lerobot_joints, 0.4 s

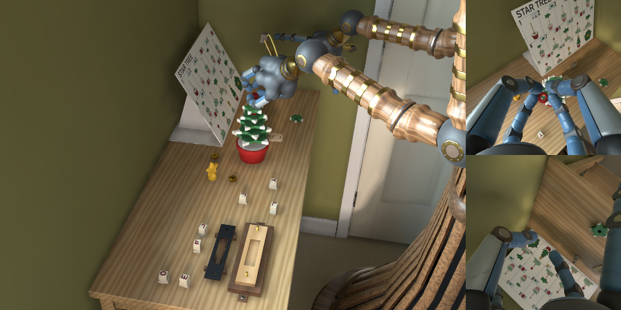R joints -3 -18 19 104 0 -49 -100, 540 -443 171, 57 -24 -78, 12 97 -21, 38, tips 0 -28 179, 143 0 160, 0 29 179, -146 0 158. L joints -11 -16 -14 114 -2 -51 133, 561 -23 286, 66 -33 -67, 11 -85 52, 21, tips 0 18 175, 15 0 173, 5 -22 176, -21 4 176. Torso joints 716. Base. Camera 68 1177 1034, 34 -72 -60, -91 -42 0
{"right_j1.pos": -3.0, "right_j2.pos": -17.7, "right_j3.pos": 19.2, "right_j4.pos": 103.7, "right_j5.pos": -0.4, "right_j6.pos": -48.7, "right_j7.pos": -100.1, "right_grip.pos": 19, "right_thumb_x.pos": 0.0, "right_thumb_y.pos": -28.5, "right_thumb_z.pos": 178.9, "right_index_x.pos": 143.5, "right_index_y.pos": 0.0, "right_index_z.pos": 159.9, "right_middle_x.pos": -0.1, "right_middle_y.pos": 28.7, "right_middle_z.pos": 178.7, "right_ring_x.pos": -145.7, "right_ring_y.pos": -0.1, "right_ring_z.pos": 157.6, "left_j1.pos": -11.4, "left_j2.pos": -15.7, "left_j3.pos": -14.5, "left_j4.pos": 114.2, "left_j5.pos": -2.5, "left_j6.pos": -51.0, "left_j7.pos": 132.6, "left_grip.pos": 11, "left_thumb_x.pos": 0.0, "left_thumb_y.pos": 18.2, "left_thumb_z.pos": 175.3, "left_index_x.pos": 14.8, "left_index_y.pos": 0.0, "left_index_z.pos": 173.2, "left_middle_x.pos": 4.5, "left_middle_y.pos": -22.0, "left_middle_z.pos": 176.4, "left_ring_x.pos": -20.8, "left_ring_y.pos": 4.5, "left_ring_z.pos": 176.5, "t1.pos": 716.2, "forward.pos": 0.0, "left.pos": 0.0, "turn_left.pos": 0.0}

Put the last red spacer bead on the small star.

{"right_j1.pos": -3.0, "right_j2.pos": -17.8, "right_j3.pos": 19.2, "right_j4.pos": 103.9, "right_j5.pos": -0.4, "right_j6.pos": -48.6, "right_j7.pos": -100.1, "right_grip.pos": 19, "right_thumb_x.pos": 0.0, "right_thumb_y.pos": -27.7, "right_thumb_z.pos": 178.4, "right_index_x.pos": 146.7, "right_index_y.pos": 0.0, "right_index_z.pos": 156.8, "right_middle_x.pos": -0.3, "right_middle_y.pos": 28.8, "right_middle_z.pos": 178.5, "right_ring_x.pos": -145.8, "right_ring_y.pos": -0.2, "right_ring_z.pos": 157.6, "left_j1.pos": -12.8, "left_j2.pos": -9.0, "left_j3.pos": -17.1, "left_j4.pos": 108.5, "left_j5.pos": -0.7, "left_j6.pos": -52.0, "left_j7.pos": 132.1, "left_grip.pos": 3, "left_thumb_x.pos": 0.0, "left_thumb_y.pos": 17.7, "left_thumb_z.pos": 174.5, "left_index_x.pos": 14.1, "left_index_y.pos": 0.0, "left_index_z.pos": 172.7, "left_middle_x.pos": -0.1, "left_middle_y.pos": -15.0, "left_middle_z.pos": 172.7, "left_ring_x.pos": -13.4, "left_ring_y.pos": 0.3, "left_ring_z.pos": 172.8, "t1.pos": 716.2, "forward.pos": 0.1, "left.pos": 0.0, "turn_left.pos": 0.0}
